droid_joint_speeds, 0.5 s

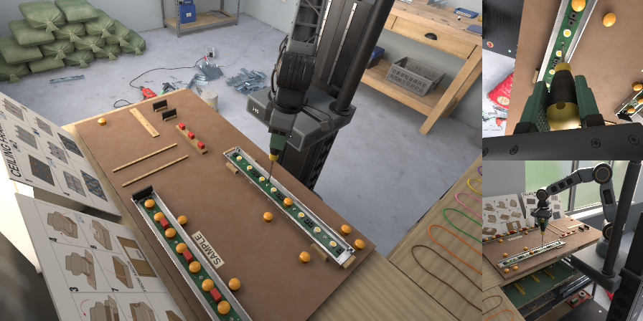R joints -37 14 108 0 59 -85, 393 249 216, 0 0 -100, 85 52 0, 31. Torso joints 540. Base. Camera 850 581 680, -50 -50 -71, -77 64 9

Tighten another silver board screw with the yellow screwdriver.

[0.00, 0.02, 0.03, 0.00, -0.05, -0.55, 0.77, 0.000, 0.000, 0.000, 0.000]
